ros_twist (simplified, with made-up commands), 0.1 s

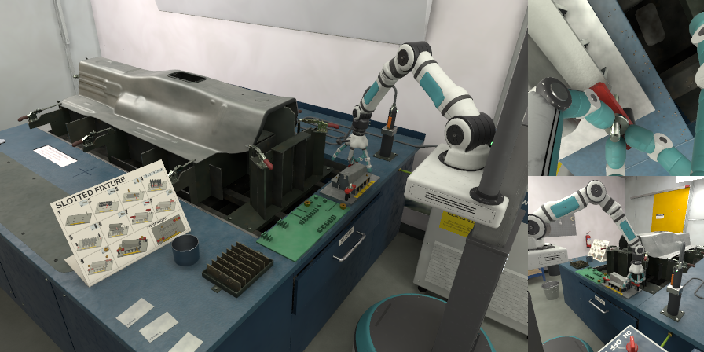R 567 -267 70, 2 6 -100, 6 -100 -6, 15, tips 0 -16 132, 93 -30 143, 9 13 132, -9 12 132, -93 -30 143. Base. Camera -166 1357 996, 54 -68 -50, -78 -62 0

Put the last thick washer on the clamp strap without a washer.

twist: {linear: {x: 0.000, y: 0.000, z: 0.000}, angular: {x: 0.00, y: 0.00, z: 0.00}}
gripper: {position: 0.001}
thumb: {thumb_x: 0.000, thumb_y: 0.000, thumb_z: 0.000}
index: {index_x: 0.000, index_y: 0.000, index_z: 0.000}
middle: {middle_x: 0.000, middle_y: 0.000, middle_z: 0.000}
ring: {ring_x: 0.000, ring_y: 0.000, ring_z: 0.000}
little: {little_x: 0.000, little_y: 0.000, little_z: 0.000}
cmd_vel: {linear: {x: 0.000, y: 0.000}, angular: {z: 0.00}}
